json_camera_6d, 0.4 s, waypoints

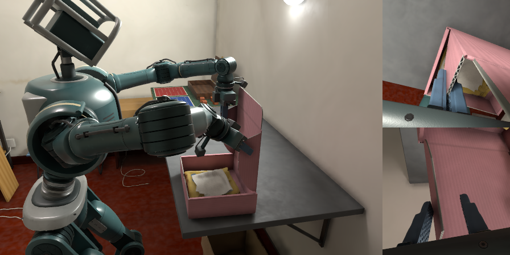R 163 64 904, 63 43 64, -55 -33 77, 42. L 127 -32 1132, 0 92 40, 24 39 -89, 3. Base. Camera 666, 0 -92 -40
{"right": {"position": [0.163, 0.064, 0.904], "rotation": [-0.543, 0.839, -0.031, -0.553, -0.329, 0.766], "gripper": 0.042}, "left": {"position": [0.127, -0.032, 1.132], "rotation": [0.971, -0.099, 0.218, 0.240, 0.386, -0.891], "gripper": 0.003}, "base": [0.000, 0.000, 0.000]}

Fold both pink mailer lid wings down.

{"right": {"position": [0.159, 0.066, 0.900], "rotation": [-0.417, 0.903, -0.104, -0.741, -0.271, 0.614], "gripper": 0.041}, "left": {"position": [0.127, -0.031, 1.131], "rotation": [0.971, -0.099, 0.216, 0.237, 0.389, -0.890], "gripper": 0.005}, "base": [0.000, 0.000, 0.000]}
